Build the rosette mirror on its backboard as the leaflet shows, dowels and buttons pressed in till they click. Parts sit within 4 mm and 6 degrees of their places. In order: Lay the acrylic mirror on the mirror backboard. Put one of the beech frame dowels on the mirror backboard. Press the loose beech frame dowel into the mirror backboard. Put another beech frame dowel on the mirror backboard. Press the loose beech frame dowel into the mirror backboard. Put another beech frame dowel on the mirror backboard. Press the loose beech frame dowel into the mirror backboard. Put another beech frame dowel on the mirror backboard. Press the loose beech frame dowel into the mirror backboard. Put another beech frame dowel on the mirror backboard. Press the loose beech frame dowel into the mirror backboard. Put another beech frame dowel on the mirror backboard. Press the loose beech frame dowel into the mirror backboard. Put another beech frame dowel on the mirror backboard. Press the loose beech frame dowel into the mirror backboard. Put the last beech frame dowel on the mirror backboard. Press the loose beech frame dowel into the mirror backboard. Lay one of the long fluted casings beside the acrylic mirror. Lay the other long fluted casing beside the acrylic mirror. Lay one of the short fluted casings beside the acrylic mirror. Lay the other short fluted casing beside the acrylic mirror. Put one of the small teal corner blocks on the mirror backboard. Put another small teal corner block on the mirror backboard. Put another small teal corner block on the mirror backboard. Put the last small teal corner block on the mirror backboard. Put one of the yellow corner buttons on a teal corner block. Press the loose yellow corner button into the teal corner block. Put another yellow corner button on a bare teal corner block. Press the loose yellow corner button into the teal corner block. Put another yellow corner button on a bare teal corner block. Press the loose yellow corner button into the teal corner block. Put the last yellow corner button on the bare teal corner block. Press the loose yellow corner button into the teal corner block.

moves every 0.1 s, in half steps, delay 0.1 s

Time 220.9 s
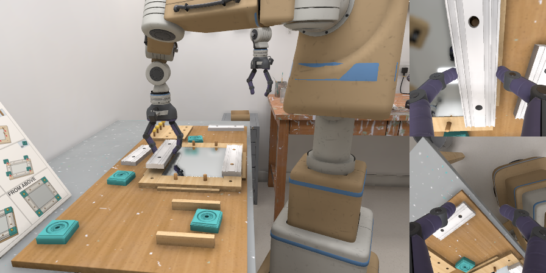C518 R557553560500600500565500424057t500463646i500536647e606463570 L466579462500600500401500515046t500531646i500468646e479486414

L501514496
L502512494t500487497i500520495
Lt500496499i500507499
Lt500501500i500499500
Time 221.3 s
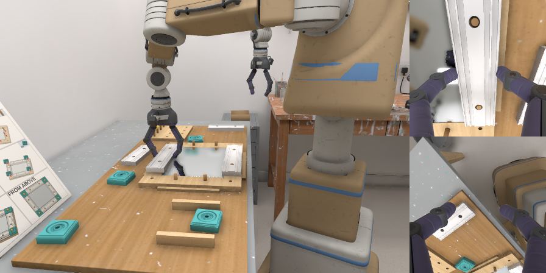C518 R557553560500600500565500424057t500463646i500536647e606463570 L466583462500600500401500515046t500531646i500468646e480489415

Lt500503500i500497500
L501498496t500504500i500495500
hold
Lt500503500i500498500
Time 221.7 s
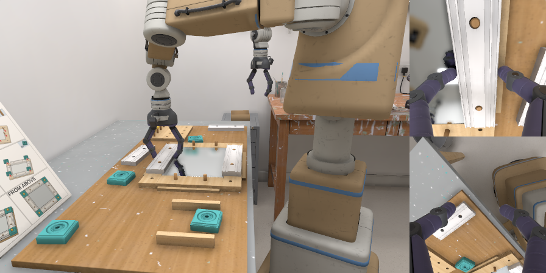C518 R557553560500600500565500424057t500463646i500536647e606463570 L466583461500600500401500515054t500535646i500465646e480489415

hold
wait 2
L501484496t500505500i500495500
L499468497502500501500
L486456506509502499500
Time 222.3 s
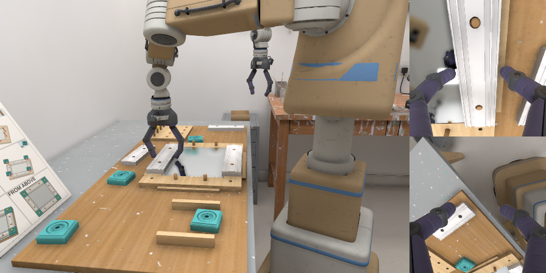C518 R557553560500600500565500424057t500463646i500536647e606463570 L466581462500600500401500515061t500539646i500462646e479487414

L472454516516504496500
L456468526524506497500
L444482533530506497500
L439492536531506495500
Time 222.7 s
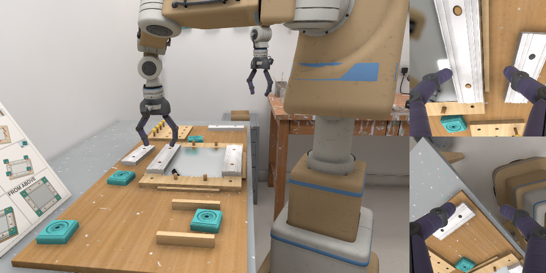C518 R558553560500600500565500424057t500463646i500536647e606463570 L458574467503599514402500518066t500542646i500459646e477485410

L439498536531506493500
L443506535531506495500
L451510529528506496500
L465516518521504498500
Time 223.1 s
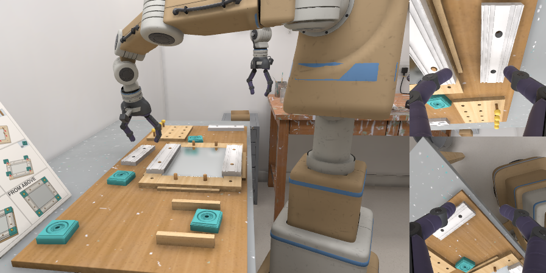C518 R557553560500600500565500424057t500463646i500536647e606463570 L447574475508594533402501522067t500542646i500459646e479489414

L480516511513502500500
L492510504
hold
hold
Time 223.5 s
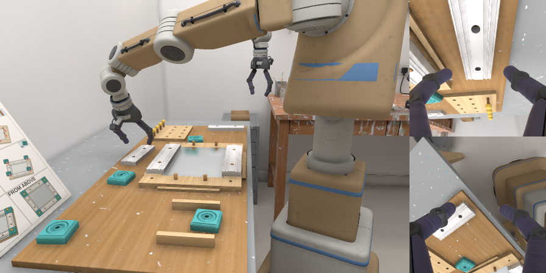C518 R557553560500600500565500424057t500463646i500536647e606463570 L441577479511590542403500525067t500542646i500459646e485498421

hold
hold
hold
L508496494502500501500
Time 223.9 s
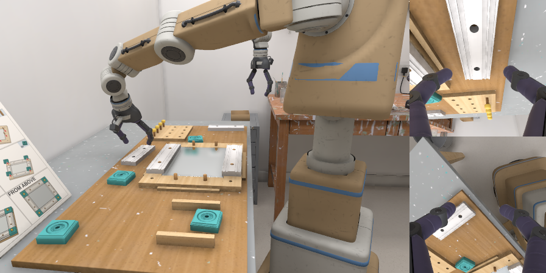C518 R557553560500600500565500424057t500463646i500536647e606463570 L441577479511590542403500524067t500542646i500459646e485498421

hold
hold
hold
L506504494
L509516492
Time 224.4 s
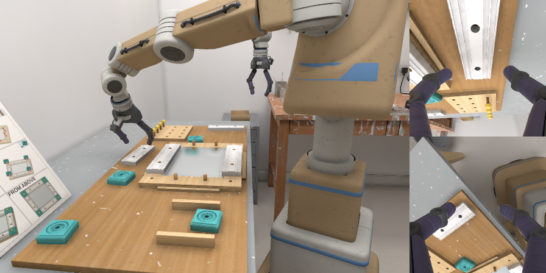C518 R557553560500600500565500424057t500463646i500536647e606463570 L441577479510590542403500524067t500542646i500459646e484497421

L507530492
L506538494500500500500
L506532495
L504520495
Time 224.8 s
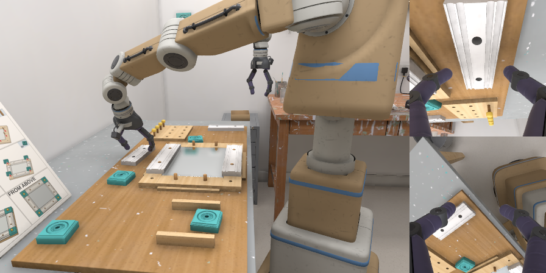C518 R557553560500600500565500424057t500463646i500536647e606463570 L441584478511590542403500525067t500542646i500459646e486503421

L506508495
L506500495500500500500
hold
Lt500495500i500505500
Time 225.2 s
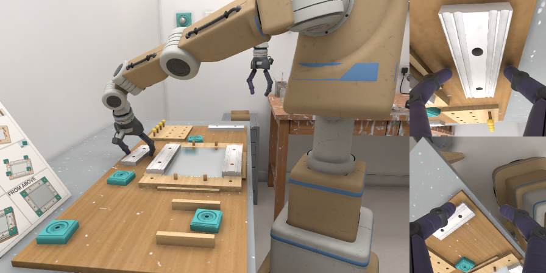C518 R557553560500600500565500424057t500463646i500536647e606463570 L441587479511590542403500525067t500542646i500459646e487507422

hold
Lt500495500i500505500
Lt500495500i500505500
Lt500495500i500505500
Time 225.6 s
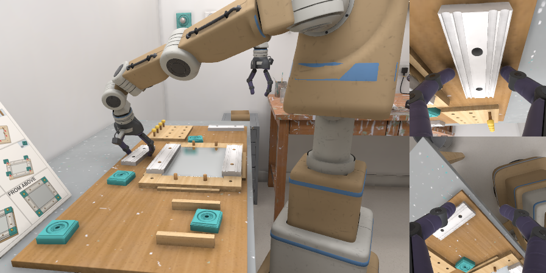C518 R557553560500600500565500424057t500463646i500536647e606463570 L441587479511590542403500525058t500537646i500463646e488507422

Lt500495500i500505500
Lt500495500i500505500
Lt500499500i500501500
Lt500494499i500510498
Lt500488497i500519495
Lt500483496i500525493
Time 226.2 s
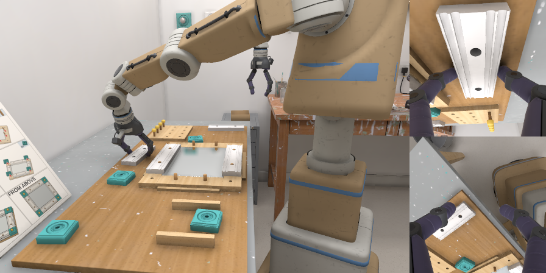C518 R557553560500600500565500424057t500463646i500536647e606463570 L441587479511590542403500525047t500532646i500469646e487507422

hold
Lt500482495i500525493
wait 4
L506494494
hold
hold
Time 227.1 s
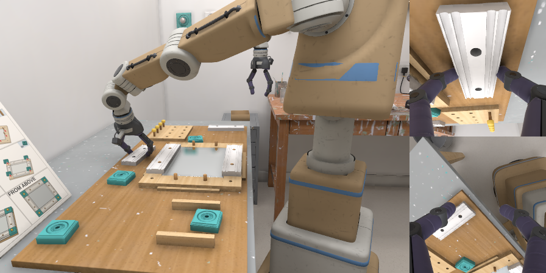C518 R557553560500600500565500424057t500463646i500536647e606463570 L441587478511590542403500525046t500531646i500469646e487507422

L506494495
hold
hold
L506492494
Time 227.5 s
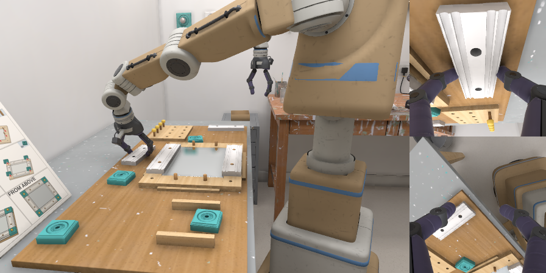C518 R557553560500600500565500424057t500463646i500536647e606463570 L441587479511590542403500525046t500531646i500469646e487507422

L506488494e492486493
L506482494e488478492
L507474492e487474494
L512450487500508500500e475450480
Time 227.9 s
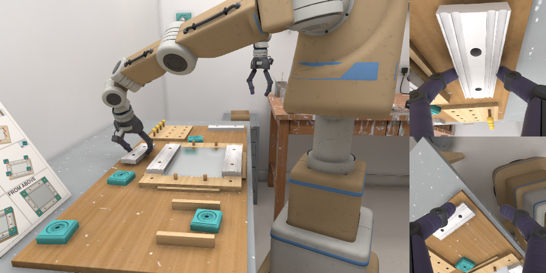C518 R557553560500600500565500424057t500463646i500536647e606463570 L441585478511590542403500525046t500531646i500469646e486503420

L523430480500516500500e464430462
L533434468500526500500
L541452462501534498500
L544472459501538498500
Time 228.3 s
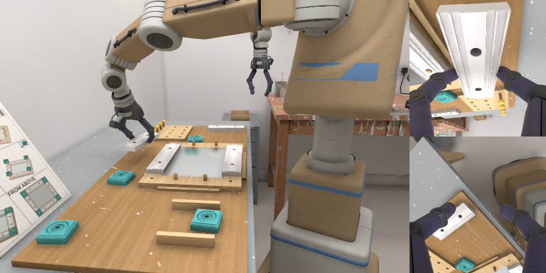C518 R557553560500600500565500424057t500463646i500536647e606463570 L446573474516590540408499538046t500531646i500469646e478490412

L544484459499538497500
L542492460499536497500
L541496462501536498500
L541498462500536500500
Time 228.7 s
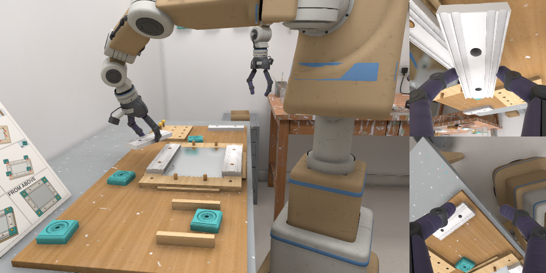C518 R557553560500600500565500424057t500463646i500536647e606463570 L454570466527590534422499562046t500531646i500469646e475484405

L539496462498536499500
L541496462499536497500
L540496464501536498500
L541498462500536500500e501496496
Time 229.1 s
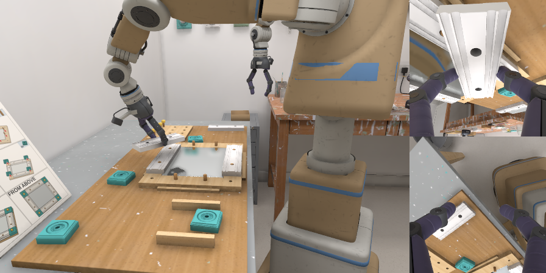C518 R557553560500600500565500424057t500463646i500536647e606463570 L463570458535590526442500581046t500531646i500469646e474480401

L538498464500536500500
L540498464500536500500
L540496464498536499500e501494504
L540498464498536499500e501502504
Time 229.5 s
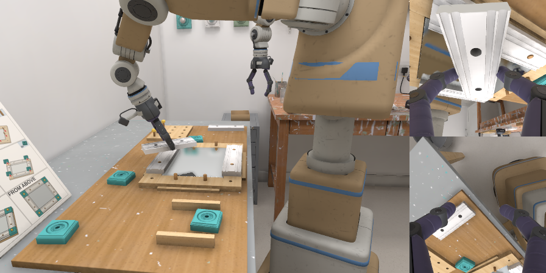C518 R557553560500600500565500424057t500463646i500536647e606463570 L471570450540590515466499594046t500531646i500469646e474477399

L540500466501536498500e499504502
L540500466501536498500e503498505
L540502466498534499500e500498506
L540506466498534499500e498504506
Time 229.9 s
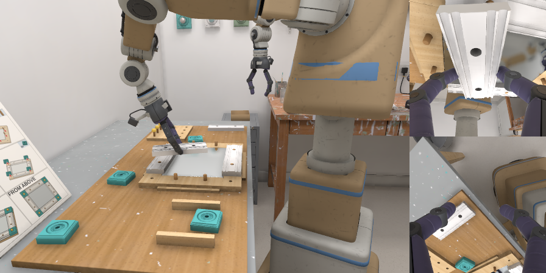C518 R557552560500600500565500424057t500463646i500536647e606463570 L480571443543590504493499600046t500531646i500469646e474477398

L537510469500532500500
L525516479500522500500
L515518486500512500500
L509510492500506500500
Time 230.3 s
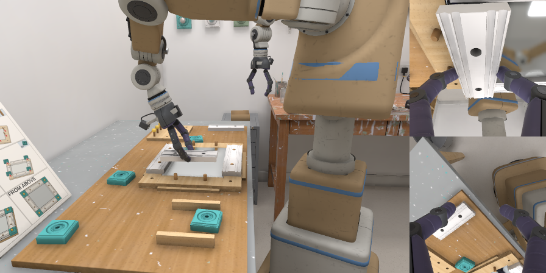C518 R557553560500600500565500424057t500463646i500536647e606463570 L486575437543590495514499599046t500531646i500469646e474478398

L504502495
hold
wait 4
L500500500
L497500501
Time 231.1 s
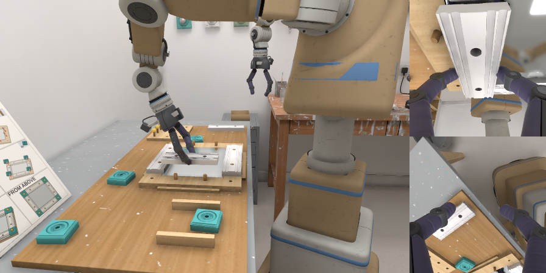C518 R557553560500600500565500424057t500463646i500536647e606463570 L487575437543590494514500599046t500531646i500469646e474478398

hold
hold
hold
L503498484
